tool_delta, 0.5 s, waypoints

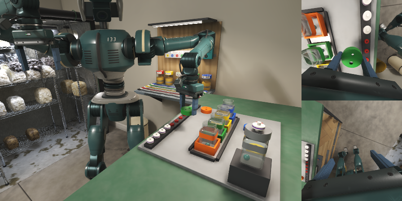R -389 73 595, 0 100 0, -100 0 5, 110. L 152 285 664, -1 100 -1, -56 0 83, 57. Base. Camera 390, -1 34 94, 100 3 0

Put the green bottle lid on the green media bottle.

R500500501 L496487449501499366494 B500500500
